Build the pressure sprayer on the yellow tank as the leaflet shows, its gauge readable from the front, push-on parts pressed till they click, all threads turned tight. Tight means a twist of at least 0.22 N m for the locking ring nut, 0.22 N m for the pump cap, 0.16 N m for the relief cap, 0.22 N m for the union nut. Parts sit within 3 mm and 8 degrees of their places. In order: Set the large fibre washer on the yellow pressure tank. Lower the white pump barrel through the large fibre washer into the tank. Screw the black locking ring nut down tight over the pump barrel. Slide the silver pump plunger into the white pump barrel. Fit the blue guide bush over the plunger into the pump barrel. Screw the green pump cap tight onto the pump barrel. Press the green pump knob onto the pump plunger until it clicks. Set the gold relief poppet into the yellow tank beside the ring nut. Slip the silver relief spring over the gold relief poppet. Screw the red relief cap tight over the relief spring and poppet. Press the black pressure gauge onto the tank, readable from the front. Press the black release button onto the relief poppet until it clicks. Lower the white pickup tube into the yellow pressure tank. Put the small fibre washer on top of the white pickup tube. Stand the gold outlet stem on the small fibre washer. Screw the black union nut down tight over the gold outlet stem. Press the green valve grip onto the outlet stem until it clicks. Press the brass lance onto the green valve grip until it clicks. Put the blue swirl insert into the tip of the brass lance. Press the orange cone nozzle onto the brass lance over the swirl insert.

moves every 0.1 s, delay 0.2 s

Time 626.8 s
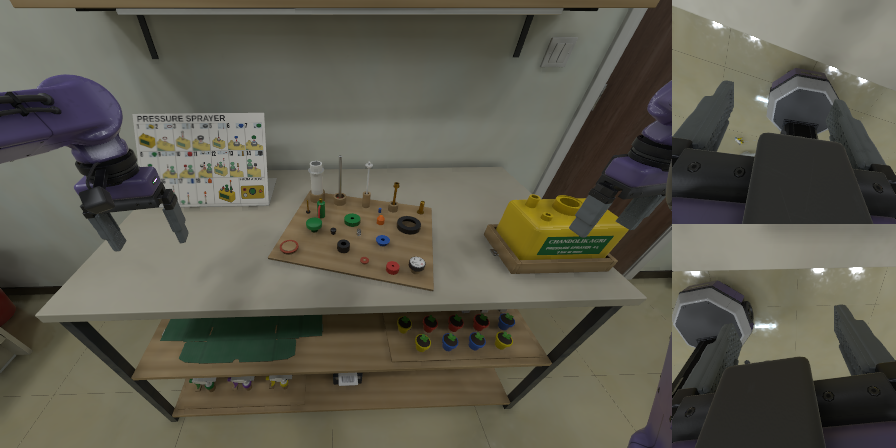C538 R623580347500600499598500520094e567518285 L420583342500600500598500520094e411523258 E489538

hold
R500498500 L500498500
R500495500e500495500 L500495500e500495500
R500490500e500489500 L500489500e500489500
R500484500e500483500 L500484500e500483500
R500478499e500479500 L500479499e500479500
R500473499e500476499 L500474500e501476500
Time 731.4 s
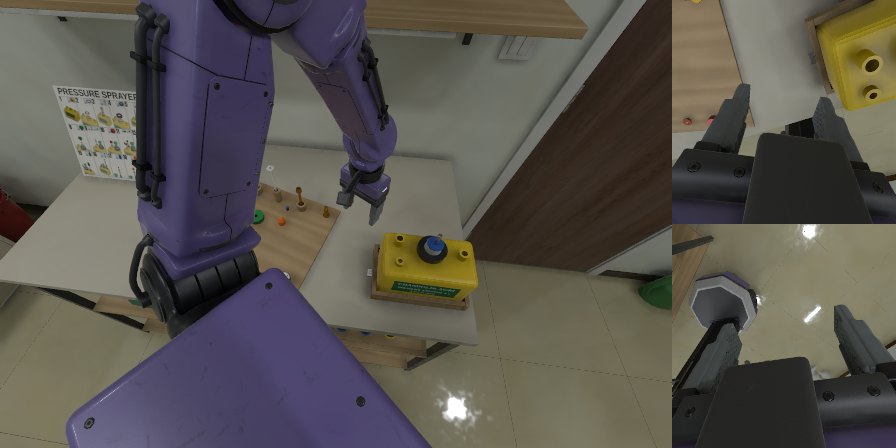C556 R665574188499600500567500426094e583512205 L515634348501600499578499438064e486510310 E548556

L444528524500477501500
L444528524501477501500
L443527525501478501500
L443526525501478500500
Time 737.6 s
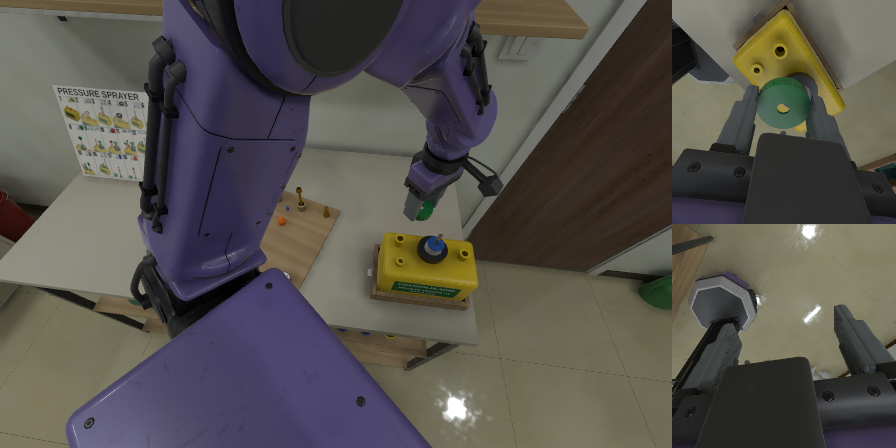C556 R665574188500600499567500426094e583512205 L549614335499600500582500557049e497509292 E548556

L517515494e512509508
L507512498
L502507499500500500500
hold
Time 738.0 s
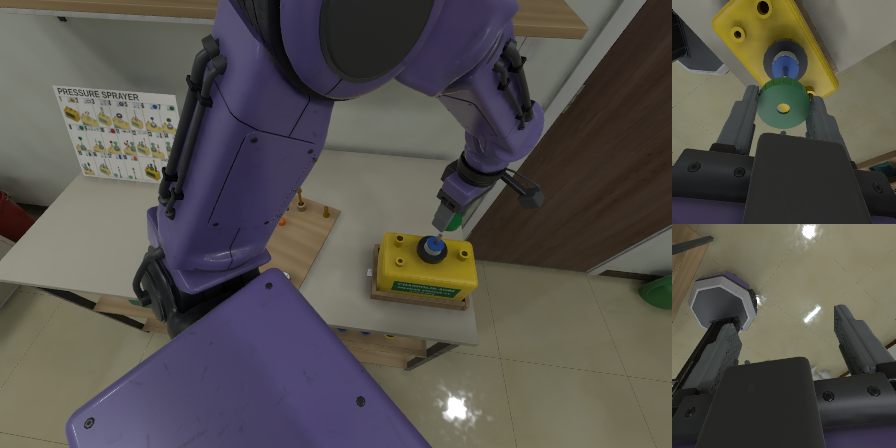C556 R665574188500600500567500426094e583512205 L560617331500600500581500559049e502512296 E548556

hold
hold
L500508501
L499516501
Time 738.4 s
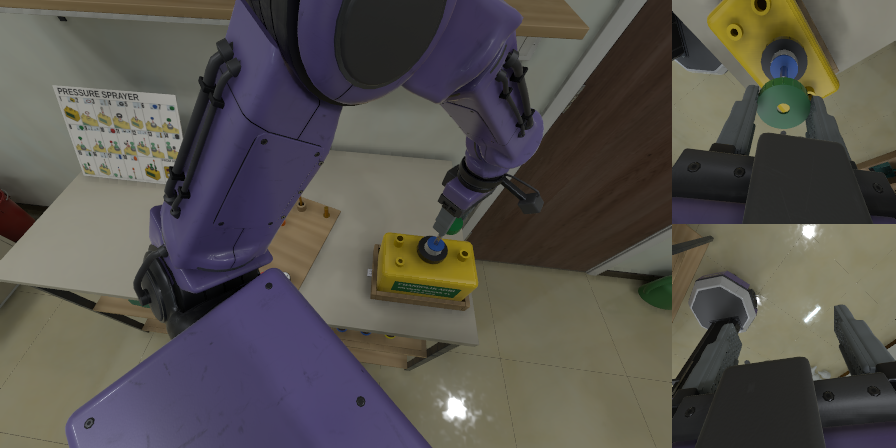C556 R665574188500600500567500426094e583512205 L561619330500600500581500559049e503513296 E548556

L499526501
L499529501
L499527500
L500521500
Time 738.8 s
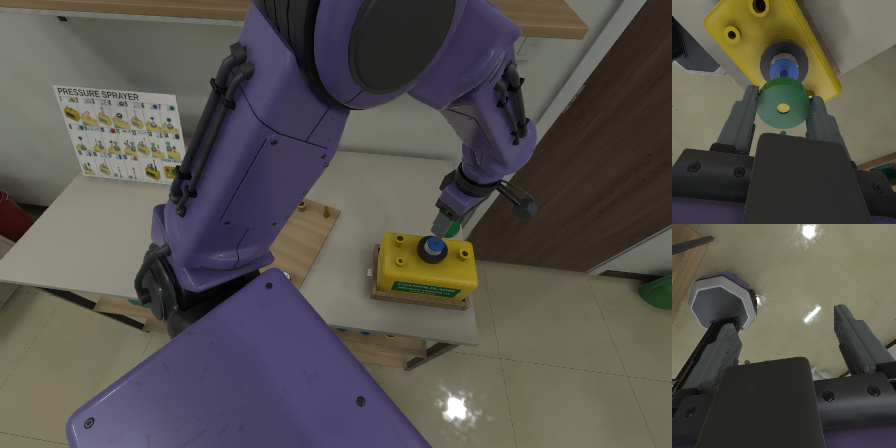C556 R665574188500600500567500426094e583512205 L561623330500600500581500559049e505515297 E548556

L500512500
hold
hold
hold
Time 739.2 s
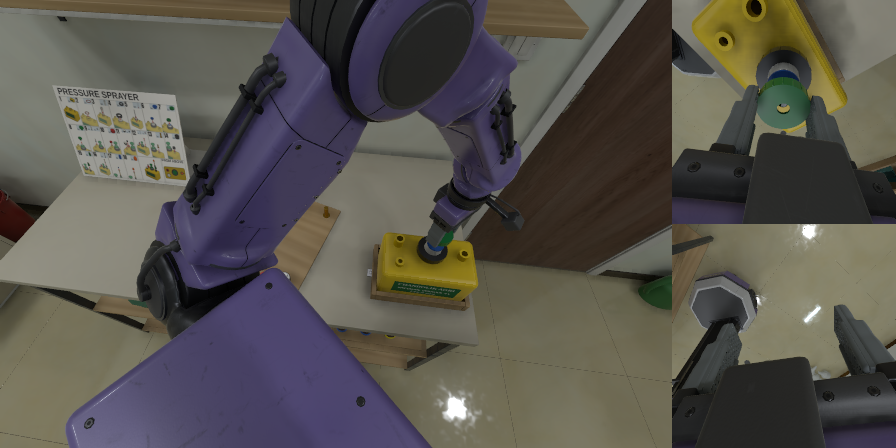C556 R665574188500600500567500426094e583512205 L561632330500600500580500559049e509518299 E548556

hold
L500500499
L499502499
L499504499
L499506500
L500507500
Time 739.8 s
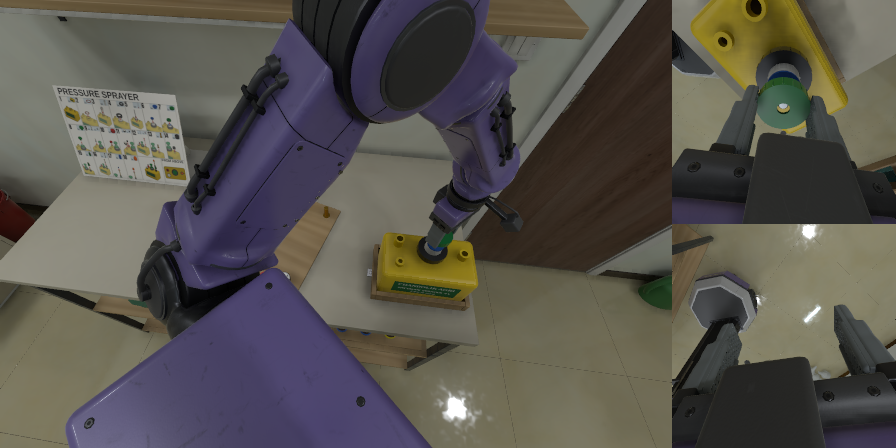C556 R665574188500600500567500426094e583512205 L561632330500600500581500559049e509518299 E548556

L500507500
L500506500
L500506500
L500506500
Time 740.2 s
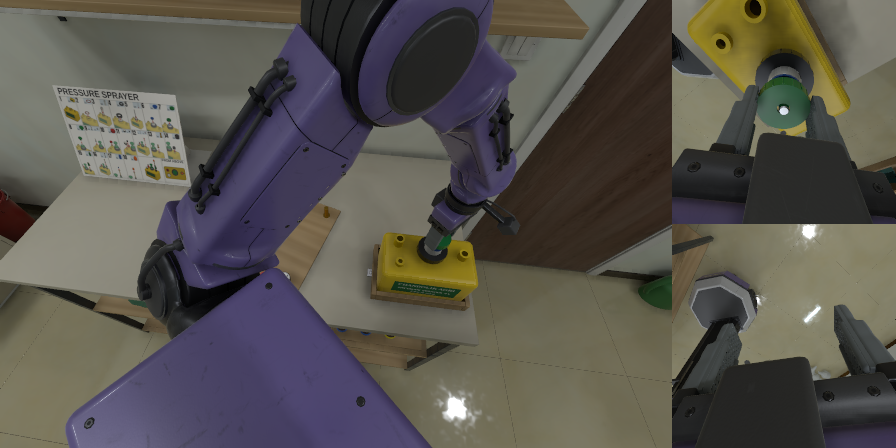C556 R665574188500600500567500426094e583512205 L561635330500600500580500559049e510519300 E548556

L500506500
L500506500
L500506500
L500507500
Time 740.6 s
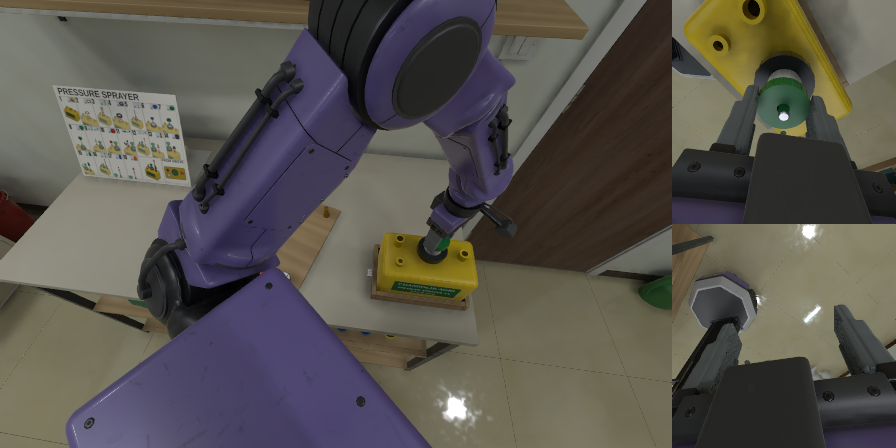C556 R665574188500600500567500426094e583512205 L561637330500600500581500559049e511521300 E548556

L500506500
L500506500
L500505500
hold
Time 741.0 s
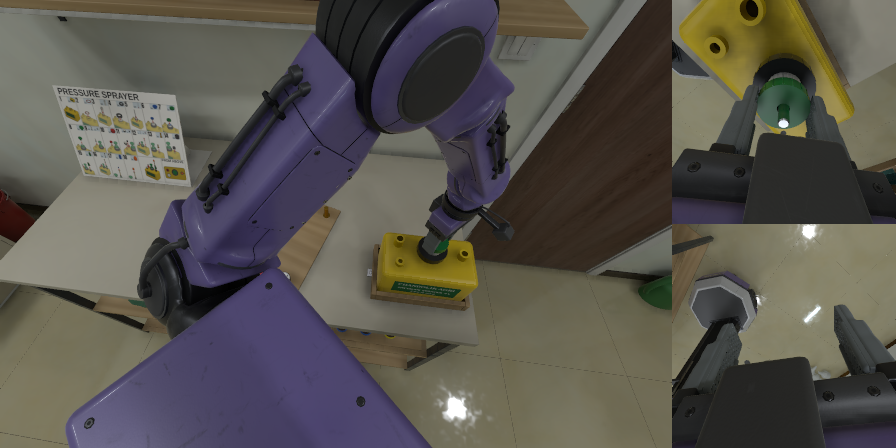C556 R665574188500600500567500426094e583512205 L561639330500600500581500559049e513522301 E548556

L500500500
hold
hold
hold
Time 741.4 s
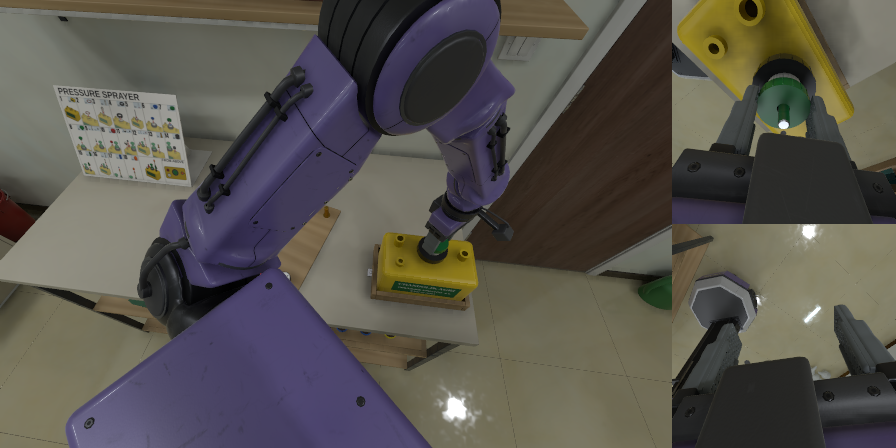C556 R665574188500600500567500426094e583512205 L561639330500600501581500559049e513522301 E548556

hold
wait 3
L500501500e498500504
L500502500e498500507
L500504500e498501508
